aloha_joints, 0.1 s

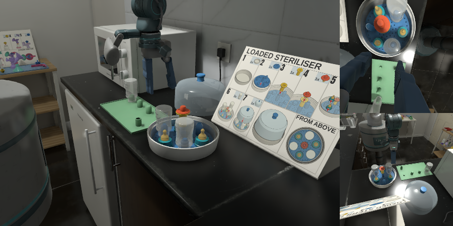R joints 1 39 112 -1 28 -69, 532 -10 169, 0 -1 -100, -93 36 0, 59. Torso joints 414. Camera -10 -641 458, 64 65 -41, 71 -70 -1
[0.016, 0.684, 1.963, -0.014, 0.493, -1.208, 0.66, 0.414]

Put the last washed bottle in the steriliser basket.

[-0.089, 0.709, 1.896, -0.007, 0.533, -1.111, 0.66, 0.414]
